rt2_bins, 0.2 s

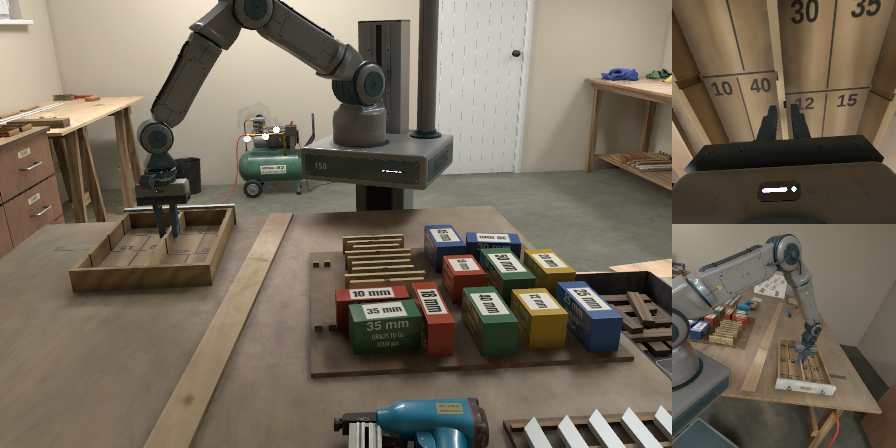R 534 -288 43, -1 0 -100, 46 -89 -1, 19. Base. Camera 1479 575 485, -86 -39 -34, -41 91 -3

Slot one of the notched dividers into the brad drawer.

0 127 132 154 128 128 124 211 128 128 128
